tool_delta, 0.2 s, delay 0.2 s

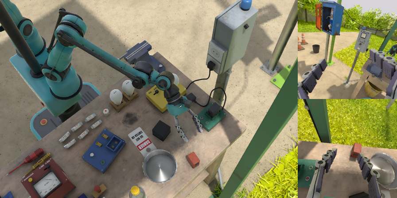R 105 1265 539, 42 65 -64, -83 0 -55, 62. L -344 1040 1415, 96 12 -26, -18 -43 -88, 116. Camera 1389, -5 87 49, 100 6 0

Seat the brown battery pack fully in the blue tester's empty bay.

R498545542496500503500 L500500500500500500500
